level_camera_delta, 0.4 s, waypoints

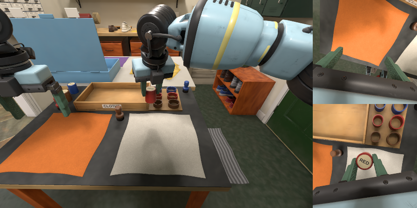R -20 229 392, -11 94 31, 95 0 32, 39. L -303 224 271, 0 100 0, 100 0 9, 110. Base. Camera 1177, 0 59 81, 100 0 0

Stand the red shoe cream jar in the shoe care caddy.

R590502632501500500490 L500500500
